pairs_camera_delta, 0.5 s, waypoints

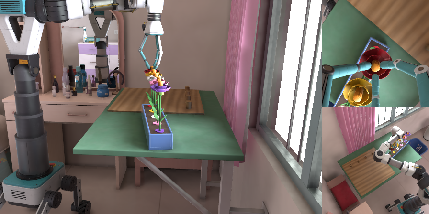R -39 -186 1399, -5 95 32, 99 1 12, 20, tips 0 -16 200, 15 8 199, -14 8 199. Base. Camera 1253, 2 -96 -28

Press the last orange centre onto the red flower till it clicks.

position x=-6 y=-1 z=+6 grip=-1 thumb thumb_x=+0 thumb_y=+0 thumb_z=+0 index index_x=+0 index_y=+0 index_z=+0 middle middle_x=+0 middle_y=+0 middle_z=+0 | base forward=+0 left=+0 turn_left=+0.0
